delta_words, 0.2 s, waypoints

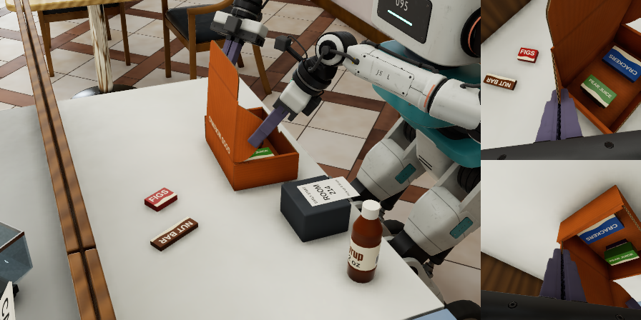R -49 631 1298, -34 82 -45, 83 4 -55, 2. L 35 632 1047, -54 83 15, 33 5 94, 2. Base. Camera 770, 0 55 84, 100 0 0

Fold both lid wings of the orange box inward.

R right 7 down 3 near 4 tipnear 1 cw 8 tipleft 2 close 2 L right 3 down 2 away 8 tipaway 1 ccw 9 tipleft 2 close 2
